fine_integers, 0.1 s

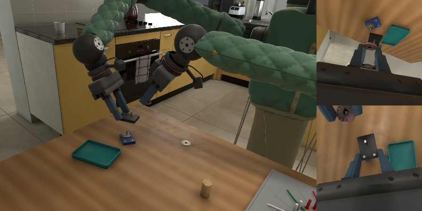R 804 -385 102, -12 49 -87, 97 26 1, 40. L 769 -318 161, 12 -53 -84, 98 22 0, 29. Camera 1317 59 455, -77 -47 -43, -55 83 6
80353,-38510,10206,-16414,-21374,-4484,3959,76941,-31768,16056,16527,20685,-4923,2887

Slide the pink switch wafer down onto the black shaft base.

80246,-38521,10023,-16417,-21352,-4494,3017,78882,-33879,15332,16249,20787,-4793,1953
